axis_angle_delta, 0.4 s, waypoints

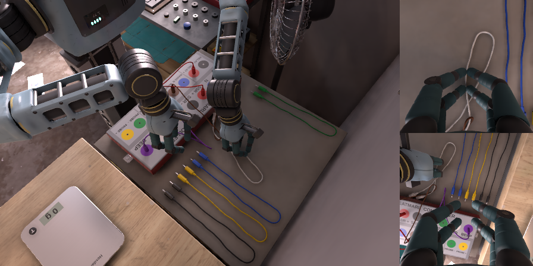R 491 -146 178, 20 5 -98, 26 -97 0, 18, tips 19 -17 131, 19 17 131, -19 17 131, -19 -17 131. L 592 3 25, 34 0 -94, 0 -100 0, 0, tips 19 8 130, 19 -7 129, -19 -7 130, -19 7 130. Base. Camera 745 -328 751, -34 35 -87, 77 64 -4

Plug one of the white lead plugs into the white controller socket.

right gripper: 1.8; thumb: 0.0 0.0 -0.1; index: 0.0 0.0 0.0; middle: 0.0 0.0 0.0; ring: 0.0 0.0 0.0
left position: 0.4 0.3 -0.7; rotation: 0.04 -0.85 0.52 1.5; gripper: 0.2; thumb: 0.0 0.1 0.1; index: 0.0 -0.3 0.2; middle: 0.0 -0.3 0.2; ring: 0.0 0.3 0.2
base: 0.0 0.0 0.0
